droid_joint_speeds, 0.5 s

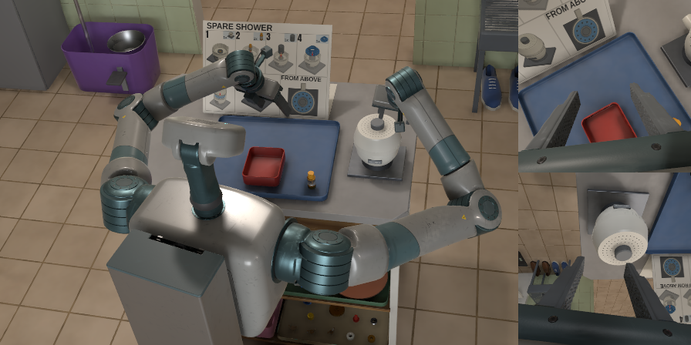R joints 66 35 -39 110 -120 102 46, 698 -192 238, 50 22 -84, -17 97 15, 62. L joints 74 34 -58 113 -121 102 57, 675 159 201, 47 -6 -88, -13 -99 0, 78. Torso joints 657. Base. Camera -765 -624 1537, 62 37 -70, 42 -90 -11

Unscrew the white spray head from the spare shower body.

[0.53, -0.29, -0.66, -0.70, 0.32, 0.04, 0.31, 0.52, 0.00, 0.00, 0.00, 0.00, 0.00, 0.00, 0.00, 0.39, -0.002, 0.000, 0.000, 0.000]
